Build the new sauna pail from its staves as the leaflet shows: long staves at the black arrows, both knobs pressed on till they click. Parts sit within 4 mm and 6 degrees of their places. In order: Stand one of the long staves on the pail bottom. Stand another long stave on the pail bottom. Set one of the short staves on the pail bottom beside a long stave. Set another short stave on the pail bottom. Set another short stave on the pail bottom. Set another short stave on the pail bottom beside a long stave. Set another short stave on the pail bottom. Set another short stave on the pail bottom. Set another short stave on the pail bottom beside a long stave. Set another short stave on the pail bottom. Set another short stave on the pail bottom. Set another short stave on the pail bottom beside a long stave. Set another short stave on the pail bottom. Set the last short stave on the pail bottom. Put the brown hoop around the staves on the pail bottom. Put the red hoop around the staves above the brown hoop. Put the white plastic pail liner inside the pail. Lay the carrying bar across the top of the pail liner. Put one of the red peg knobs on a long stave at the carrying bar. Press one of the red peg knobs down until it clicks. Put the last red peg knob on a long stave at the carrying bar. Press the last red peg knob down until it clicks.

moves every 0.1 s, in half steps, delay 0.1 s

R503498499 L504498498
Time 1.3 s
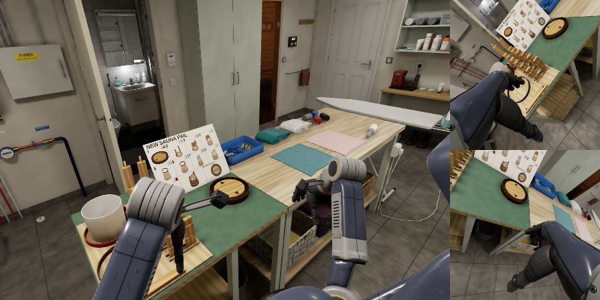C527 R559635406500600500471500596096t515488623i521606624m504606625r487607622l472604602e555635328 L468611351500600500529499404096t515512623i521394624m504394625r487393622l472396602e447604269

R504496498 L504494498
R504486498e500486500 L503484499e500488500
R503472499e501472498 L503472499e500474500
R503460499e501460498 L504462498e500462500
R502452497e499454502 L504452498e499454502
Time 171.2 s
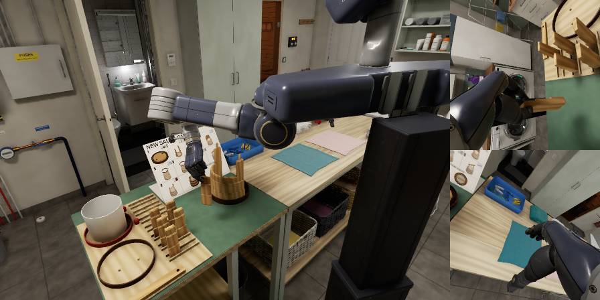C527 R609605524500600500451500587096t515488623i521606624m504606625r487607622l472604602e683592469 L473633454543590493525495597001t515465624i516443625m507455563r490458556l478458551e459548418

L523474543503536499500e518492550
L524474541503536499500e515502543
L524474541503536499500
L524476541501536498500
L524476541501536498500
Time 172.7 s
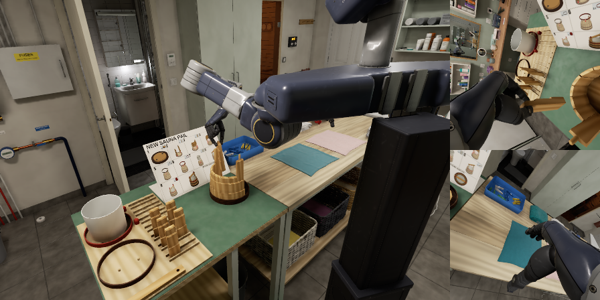C527 R609605524500600500451500587096t515488623i521606624m504606625r487607622l472604602e683592469 L488612492519589459597489521001t515465624i516443625m507455563r490458556l478458551e479537449

L509476546503536499500
L509474546503536499500
L507474545501536498500
L505476544499536497500
L507476542499538497500
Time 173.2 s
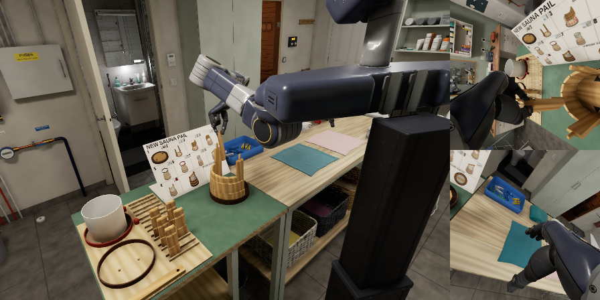C527 R610605524500600500451500587096t515488623i521606624m504606625r487607622l472604602e683592469 L490605505506589455598487487001t515465624i516443625m507455563r490458556l478458551e485534454

L507474545501538498500
L507474545501536498500
L507474542501536498500
L507474542501536498500
L507474542500536500500
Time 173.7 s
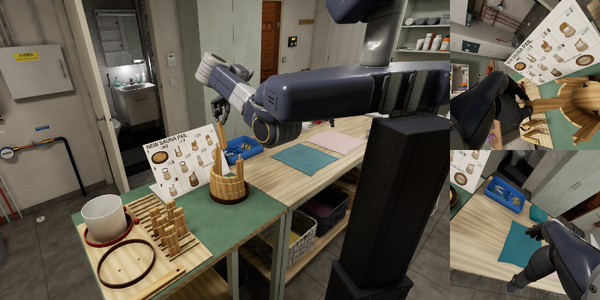C527 R609605524500600500451500587096t515488623i521606624m504606625r487607622l472604602e683592469 L491599517493589455589485456001t515465624i516443625m507455563r490458556l478458551e489533456

L507476542500536500500
L508476543499536497500
L508476543499536497500
L507476542500536500500e517498511
L505474541500536500500e517498511
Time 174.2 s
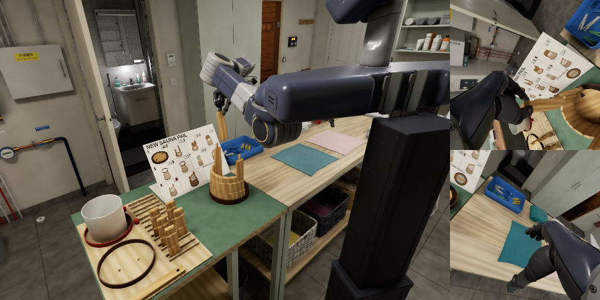C527 R610605524500600500451500587096t515488623i521606624m504606625r487607622l472604602e683592469 L493591531478589460565483426001t515465624i516443625m507455563r490458556l478458551e492533459

L507474542498536499500e515504510
L507478542498536499500e514510511
L506490539500536500500e510512511
L506510535501534498500e505518510
L504544519501524498500e495528508
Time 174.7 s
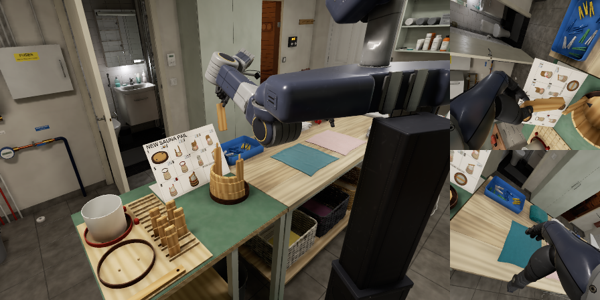C527 R610605524500600500451500587096t515488623i521606624m504606625r487607622l472604602e683592469 L495586544465588468536481409001t515465624i516443625m507455563r490458556l478458551e496534461

L502574504500514500500e489536507
L502586494e487538506
L502588489e490538505
L503586488e492538505
L502586485e494540506
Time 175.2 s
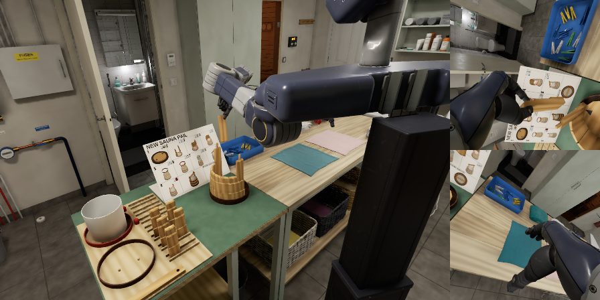C527 R609605524500600500451500587096t515488623i521606624m504606625r487607622l472604602e683592469 L495605547462588473524481405001t515465624i516443625m507455563r490458556l478458551e493542463

L501584487e497538505
L503578488
L503548492500502500500
hold
hold
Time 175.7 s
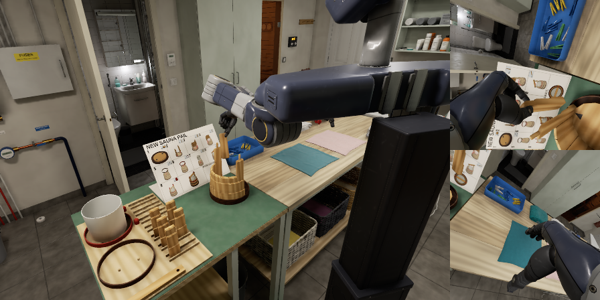C527 R609605524500600500451500587096t515488623i521606624m504606625r487607622l472604602e683592469 L496626545462588473523481405001t515465624i516443625m507455563r490458556l478458551e492551464

hold
L500498496
L500504496
L500536493
L501570491
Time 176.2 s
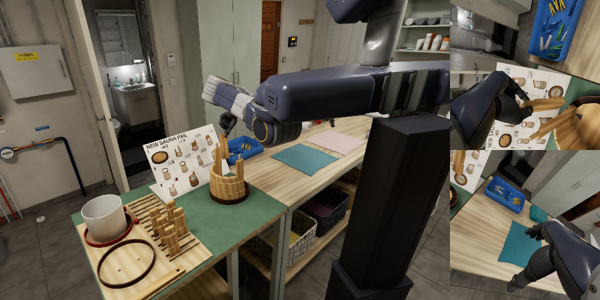C527 R610605524500600500451500587096t515488623i521606624m504606625r487607622l472604602e683592469 L496627544462588473523481405001t515465624i516443625m507455563r490458556l478458551e492551464

L502586489e512544510
L501584487
L502572489
L504556490
L502530494
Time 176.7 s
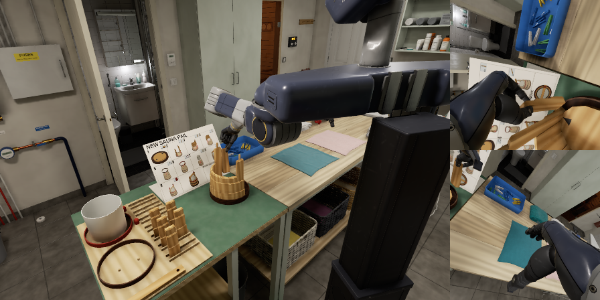C527 R609605524500600500451500587096t515488623i521606624m504606625r487607622l472604602e683592469 L497648542462588472523480405001t515465624i516443625m507455563r490458556l478458551e493563465

hold
hold
hold
hold
hold
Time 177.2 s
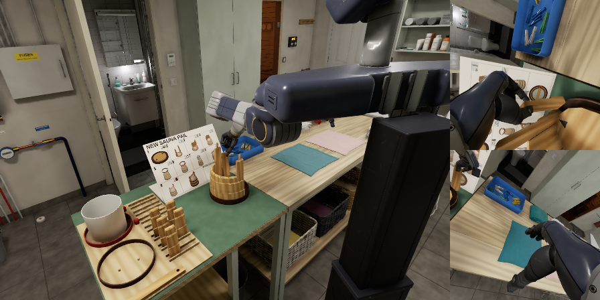C527 R610605524500600500451500587096t515488623i521606624m504606625r487607622l472604602e683592469 L497652542461588473523481405001t515465624i516443625m507455563r490458556l478458551e494566465

L498498496
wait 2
L500498496
hold
L499498494
L500496488501502503500
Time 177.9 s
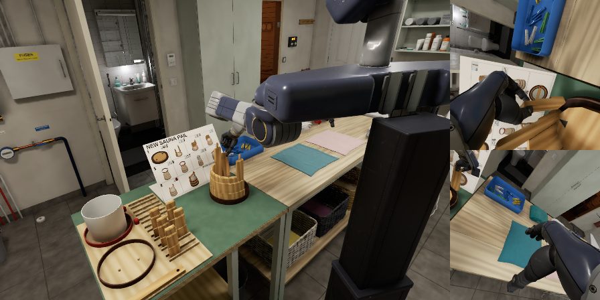C527 R610605524500600500451500587096t515488623i521606624m504606625r487607622l472604602e683592469 L496652542462588473523481405001t515465624i516443625m507455563r490458556l478458551e494565465

L500496481500502507500
L499500476
L499504478
L499506487
L497506493e505500503
